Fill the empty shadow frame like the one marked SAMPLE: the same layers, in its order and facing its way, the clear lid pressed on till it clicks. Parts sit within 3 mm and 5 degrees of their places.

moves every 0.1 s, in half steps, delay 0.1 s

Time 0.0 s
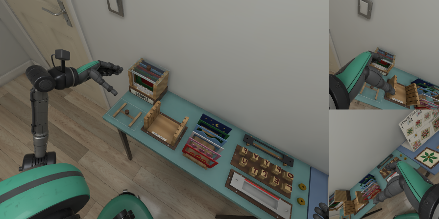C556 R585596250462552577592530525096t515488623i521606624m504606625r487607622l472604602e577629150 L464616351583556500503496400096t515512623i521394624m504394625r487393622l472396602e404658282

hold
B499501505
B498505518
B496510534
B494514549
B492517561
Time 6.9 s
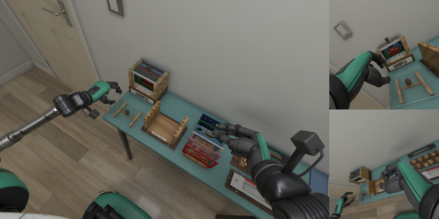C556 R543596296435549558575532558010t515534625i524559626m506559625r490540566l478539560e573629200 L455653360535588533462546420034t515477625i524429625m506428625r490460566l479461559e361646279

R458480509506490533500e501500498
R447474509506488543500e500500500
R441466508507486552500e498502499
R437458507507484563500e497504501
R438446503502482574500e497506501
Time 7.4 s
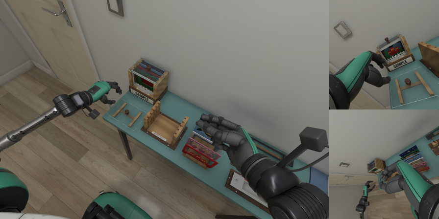C556 R529588298416518552552553567010t515534625i524559626m506559625r490540566l478539560e573629200 L455653360535588533462546420034t515477625i524429625m506428625r490460566l479461559e361646279

R444434499498480585500e499504502
R454422497494480597500e497504501
R471418497486480604500e497506501
R491412501479480612500e497506503
R515414506471478620500e497506503
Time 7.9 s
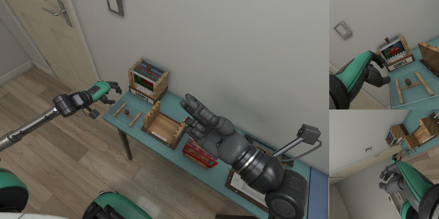C556 R518566298423449539484574565010t515534625i524559626m506559625r490540566l478539560e573629201 L455653360535588533462546420034t515477625i524429625m506428625r490460566l479461559e361646279

R539422516466476627500e497508503
R564438528460476631500e497508503
R585460541453476632500e496510505
R599488553450476635500e496508505
R605522566447476638500
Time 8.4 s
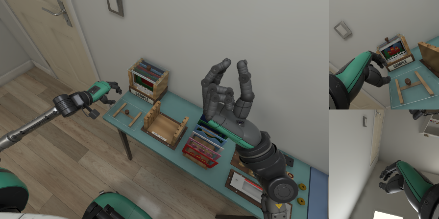C556 R535549305500419559408523533010t515534625i524559626m506559625r490540566l478539560e572630202 L455653360535588533462546420034t515477625i524429625m506428625r490460566l479461559e361646279

R605556572442478638500
R598590574440480640500
R585616568440488638500
R568636557440494629500
R547646543442500619500
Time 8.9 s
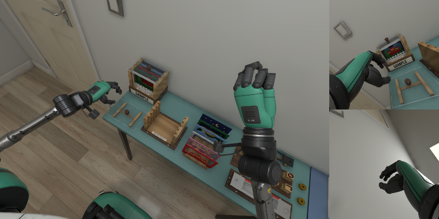C556 R562573325547499588437429533010t515534625i524559626m506559625r490540566l478539560e572631203 L455653360535588533462546420034t515477625i524429625m506428625r490460566l479461559e361646279

R528648526443506609500
R513644512443512598500e496504509
R501632496446514586500e502494505
R493618484450518575500e502494505
R488606476452518565500e500496506
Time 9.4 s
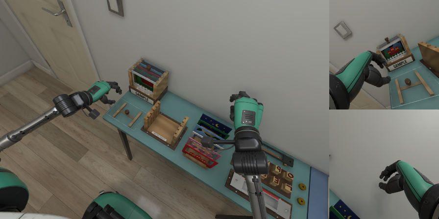C556 R566613328518573566512432572010t515534625i524559626m506559625r490540566l478539560e571632204 L455653360535588533462546420034t515477625i524429625m506428625r490460566l479461559e361646279

R485588472456518556500e500496506
R482574469461516545500e500498506
R481562471466514536500e501496507
R485548472471512529500e502496505
R488534476476510523500e500496504
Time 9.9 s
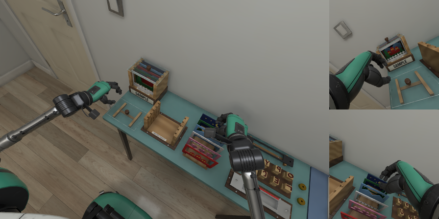C556 R561635319489593535546473585010t515534625i524559626m506559625r490540566l478539560e571632205 L455653360535588533462546420034t515477625i524429625m506428625r490460566l479461559e361646279

R490524483483508515500e499498504
R493512491491504507500
R498506495495502502500
hold
hold
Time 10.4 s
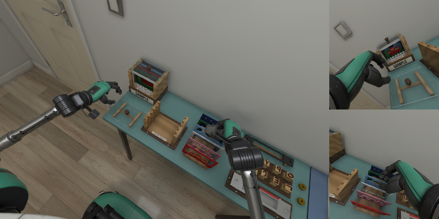C556 R559639316482595526552487584010t515534625i524559626m506559625r490540566l478539560e571631205 L455653360535588533462546420034t515477625i524429625m506428625r490460566l479461559e361646279

hold
hold
R500498500
R499498502
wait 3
R498516499
R498536499
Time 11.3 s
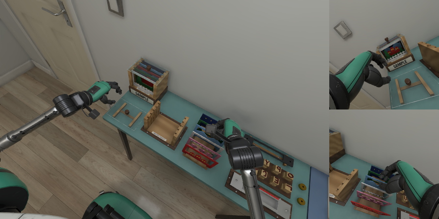C556 R559639316482595525552487584010t515534625i524559626m506559625r490540566l478539560e571631206 L455653360535588533462546420034t515477625i524429625m506428625r490460566l479461559e361646279

R498552499
R500556500500498500500
R500554500
R498548499
R498534499
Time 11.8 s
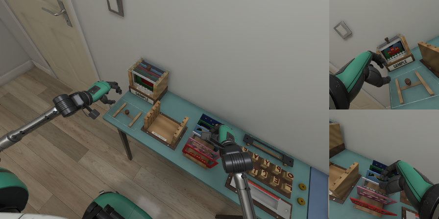C556 R559652316481595525551488585010t515534625i524559626m506559625r490540566l478539560e569635202 L455653360535588533462546420034t515477625i524429625m506428625r490460566l479461559e361646279

R500524500
R501514498
R500508500
R500502500
hold
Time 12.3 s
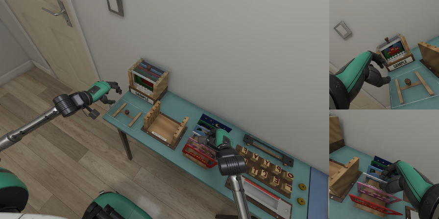C556 R559658316481595525551488585010t515534625i524559626m506559625r490540566l478539560e569637201 L455653360535588533462546420034t515477625i524429625m506428625r490460566l479461559e361646279

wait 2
Rt500506500i500494500m500495500
hold
Rt500506500i500493499m500495500
Rt500505500i500495499m500495500
R500488500t500507497i499496498m500498498l501500499
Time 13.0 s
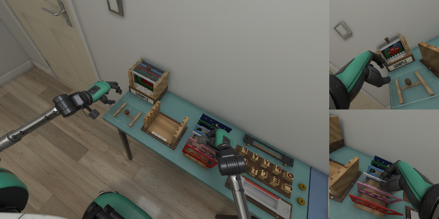C556 R559658316481595525551488585001t515539625i524554626m506554625r490540566l478539560e569637201 L455653360535588533462546420034t515477625i524429625m506428625r490460566l479461559e361646279

R500468500t501514494i498493497m500496497r500500497l501500497
R500442500t502520491i497491496m500493495
R500422500t502518492r500500497
R500420500t502517493m499492496r500500497l501500497
R498436499i497490496r500500497
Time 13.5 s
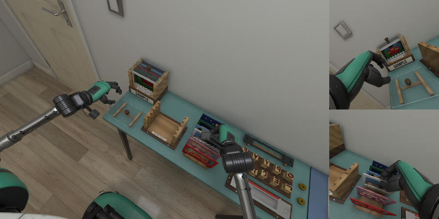C556 R559647316481595525551487585000t515541624i524553625m507554625r490540563l479539557e570634204 L455653360535588533462546420034t515477625i524429625m506428625r490460566l479461559e361646279

R501460498r500500497
R501482498r500500497l500500498e506488502
hold
R500500500
Rr499501498l500501498
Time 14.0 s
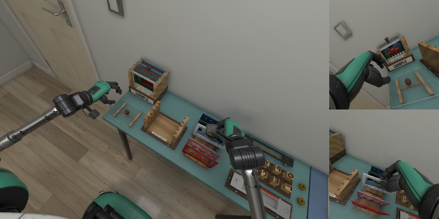C556 R559638316482595525551488585000t515541624i524553625m506554625r491540559l479539553e571631206 L455653360535588533462546420034t515477625i524429625m506428625r490460566l479461559e361646279

R500484500
R498456499
R483438504501500503500
R452434513t503517493r500502499l500501499
R423450521
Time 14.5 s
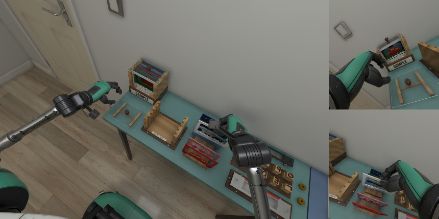C556 R558630316481595526552487585000t515541624i524553625m506554625r490540557l479540552e571628209 L455653359535588533462546420034t515477625i524429625m506428625r490460566l479461559e361646279

R403476526499502502500
R394494528499504502500
R390500527499504502500
R392500528499504502500e463496565
R394500527500502504500e461494564
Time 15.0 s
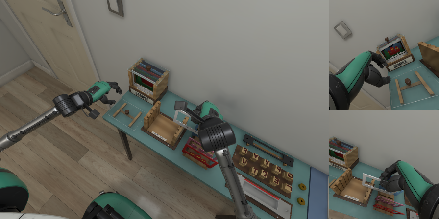C556 R533624322480594526554489584000t515541624i524553625m506554625r490542556l478541551e565627226 L455653360534588533462546420034t515477625i524429625m506428625r490460566l479461559e361646279

R406502525501502503500e460496557
R423510521499502502500e462502545
R445514514e471504529
R465522507e484508513
R481520503
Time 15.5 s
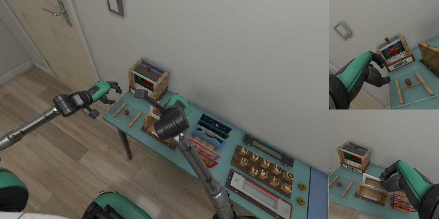C556 R511626328479594526556490583000t515541624i524553625m506554625r490542556l478541551e555627239 L455653360535588533462546420034t515477625i524429625m506428625r490460566l479461559e361646279

R493514501
R500508500
hold
hold
hold
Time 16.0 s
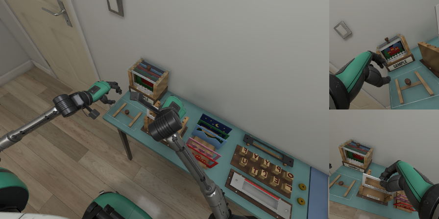C556 R508629329479594526555490583000t515541624i524553625m506554625r490542556l478541551e554628239 L455653360535588533462546420034t515477625i524429625m506428625r490460566l479461559e361646279

hold
R503502499499502497500
R503506499
R502506501
R500508500
R500510500
R501510498
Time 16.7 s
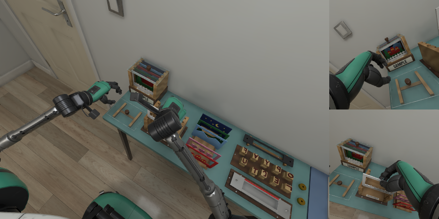C556 R509631329480595526556490582000t515541624i524553625m506554625r490542556l478541551e554629239 L455653360535588533462546420034t515477625i524429625m506428625r490460566l479461559e361646279

R501510498
R500508500
hold
hold
hold
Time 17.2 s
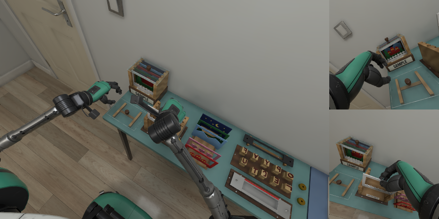C556 R509633329480595526556490582000t515541624i524553625m506554625r490542556l478541551e555630238 L455653360535588533462546420034t515477625i524429625m506428625r490460566l479461559e361646279

R500520500
R500544500
R501566498
R501574498
R501572498501500498500
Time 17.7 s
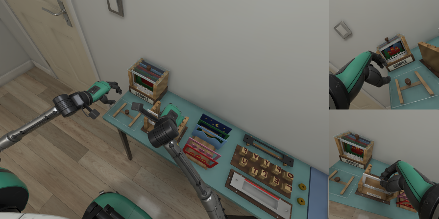C556 R509643329480595526556490582000t515541624i524553625m506554625r490542556l478541551e555634235 L455653360535588533462546420034t515477625i524429625m506428625r490460566l479461559e361646279

R500562500e501518481
R500546500
R501532498
R501520498
R502510501
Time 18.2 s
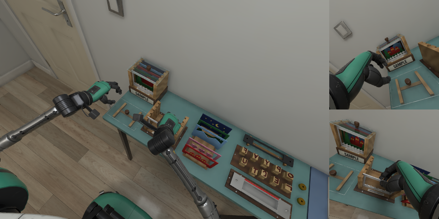C556 R509657329480595526556489582000t515541624i524553625m506554625r490542556l478541551e554639231 L455653360535588533462546420034t515477625i524429625m506428625r490460566l479461559e361646279

R500504500
hold
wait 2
R501500503t502508497i499495498m500496498
R503500503t500499500i500499500m500499500
R503502503i500501500m500501500
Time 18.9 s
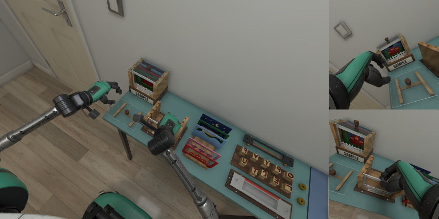C556 R509657329480595526556489582000t515540624i524552625m506554624r490542556l478541551e554640230 L455653359535588533462546420034t515477625i524429625m506428625r490460566l479461559e361646279

R503498503t500499500i500502500m500502500
R503480503t500499500i500503500m500503500
R506458502t500499500i500504500m500504500
R525440502t500499499
R551438501i500504500r500499502l500499501
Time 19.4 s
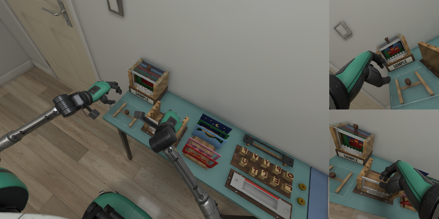C556 R510652330480595526556489582005t515537624i524556625m506557625r490542556l478541551e555638232 L455653360535588533462546420034t515477625i524429625m506428625r490460566l479461559e361646279

R580462500500498500500t500498500r500499504l500499503
R600490499m500501501l501498506e540482460
R608506498500498500500r500499506
R608506498500498500500l500500503
R606506499501496498500r500500504l500500503
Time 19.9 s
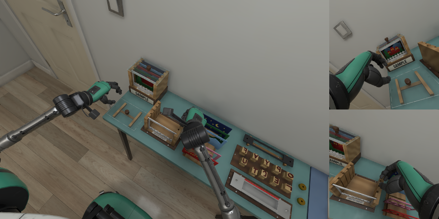C556 R534646330480595525555489583010t515535624i524559625m506559625r490540562l479539556e563633225 L455653360535588533462546420034t515477625i524429625m506428625r490460566l479461559e361646279

R606506499r500500502l500500502
R607508498r500500502
R605508495502498501500l500500501
R601508491r500500501
R596508487501498498500e516486472
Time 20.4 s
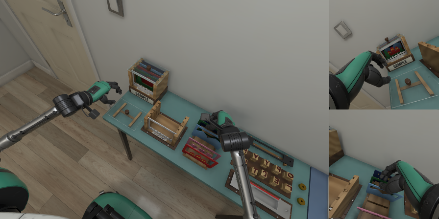C556 R562648329480595525552489584010t515535624i524559625m506559626r490540565l478539559e568631216 L455653360535588533462546420034t515477625i524429625m506428625r490460566l479461559e361646279

R580510483
R563506482
R543504485
R530504489
R518504492
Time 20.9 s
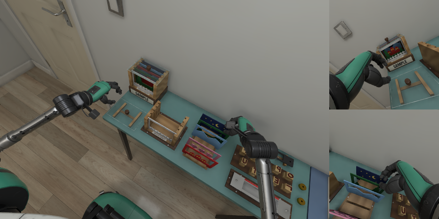C556 R579650325480595525551488585010t515535624i524559625m506559626r490540566l478539559e571629210 L455653360535588533462546420034t515477625i524429625m506428625r490460566l479461559e361646279

R510502496
hold
hold
hold
R494514500502500501500
R487530499
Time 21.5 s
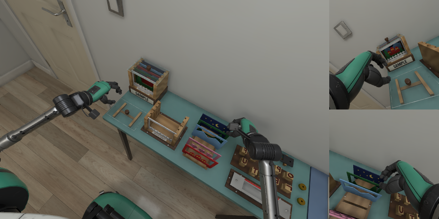C556 R581650325480595525552488585010t515535624i524559625m506559626r490540566l478539559e571629209 L455653360535588533462546420034t515477625i524429625m506428625r490460566l479461559e361646279

R492534499502500501500
R496528499
R500518500
R500512500
hold
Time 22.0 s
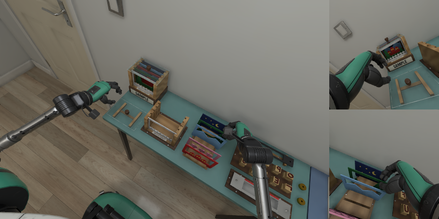C556 R579657325480594526552487585010t515535624i524559625m506559625r490540566l478539559e570631207 L455653360535588533462546420034t515477625i524429625m506428625r490460566l479461559e361646279

hold
hold
Rt500504500i500495500m500495500
hold
Rt500504500i500495500m500494500
Rt500504500i500494500m500495500
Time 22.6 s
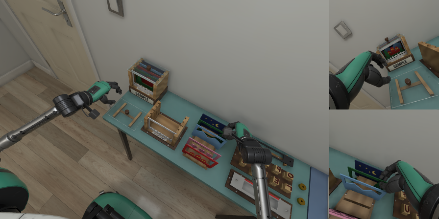C556 R579658325480594526552487585004t515537624i524556626m506556626r490540566l478539559e570632207 L455653360535588533462546420034t515477625i524429625m506428625r490460566l479461559e361646279

R500488500t500504500
R500468500t501506498i499497498m500497498
R500442500t502513495i498495497m499495496r500500497l501500498
R498422499t502519492i497493496m499492495
R498420499t502517493r500500497l501501497
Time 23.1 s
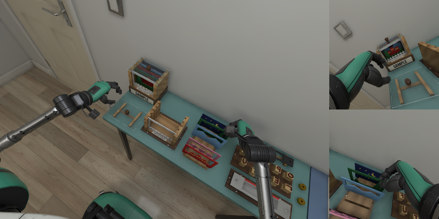C556 R579652325480594526552487585000t515539624i524553625m506553625r490540565l478539559e571630208 L455653360535588533462546420034t515477625i524429625m506428625r490460566l479461559e361646279

R498436499t502517493i498491496r500500497e509472510
R500460500m499491495r500500497l501500498
R503482499m499491496r500500497l500500498
hold
Rr500501497l500500498
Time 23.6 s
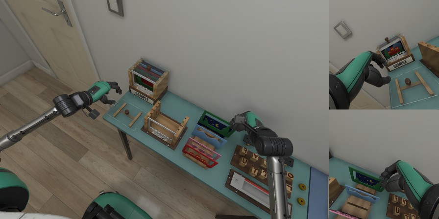C556 R579638325480594526552487585000t515540624i524553625m505553625r490540561l479540555e573624211 L455653360535588533462546420034t515477625i524429625m506428625r490460566l479461559e361646279

hold
R500486500r500501498l500501498 L499486497t500493499i500505500m500505500
R500458500 L497466492501504503500i500510500m500510500
R496434500501494498500r499501498l500501498 L494444489504512506500i500507500
R491426501501484496500 L496428483507524509500t500496500i500505500m500504500
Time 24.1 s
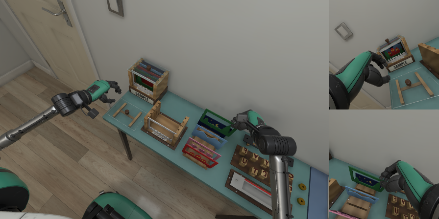C556 R579634325480594526552487585000t515540624i524553625m505552625r490541557l479541552e573623212 L455650359534588533461546420025t515473624i524433625m506433625r490460566l479461559e360645280

R486434503502474494500 L504422480509532510500i500502500m500502500e468424526
R483450504500468494500r500502499l500501499 L514428476510536513500t500497500
R478466506501464492500 L525436471510538513500t500495498i499503499m500504499r500500499
R474478507501462492500 L537444467510538513500t500499500i500501500m500501500r500499500
R469484507503464493500 L544452466508536512500t500495499i500503499m500502499r500500499
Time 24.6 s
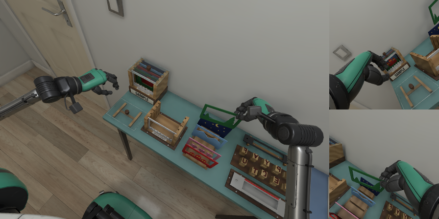C556 R575620325479595522530484594000t515540624i524553625m505552625r490543555l478542551e572617217 L457632353534589531436546438014t515468624i524439625m506439625r490460566l479461559e353627287

R467486508503466493500 L546462467508534512500t501490497i499505498m500504498r500500497l500500498e513450538
R465490507503466493500 L548468467509532510500t500501501i500499501m500499501r499500500l500500501e532500539
R464492509501464492500 L555472464509534510500i500497501r500500501
R464492509501464492500 L560474464511536511500l500500501
R462492508503464493500 L561474462510538513500
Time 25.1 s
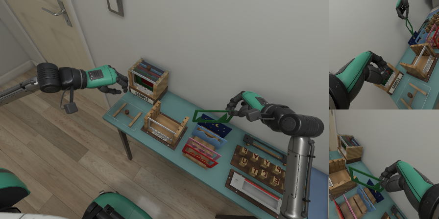C556 R567617327480596517497482598000t515540624i524553625m505552625r490543555l478542550e570616223 L470622344533590528416542465010t515465624i523440625m506440625r490460565l479461559e359619297

R463494507503462493500 L561474460510538513500
R463492507501462492500 L561472460510536513500t500501500
R462492508501464492500t501517493i498492497m500491495 L559472459510536513500
R462494508501464492500 L559472461510536513500
R462494508501464492500 L559474461511536511500
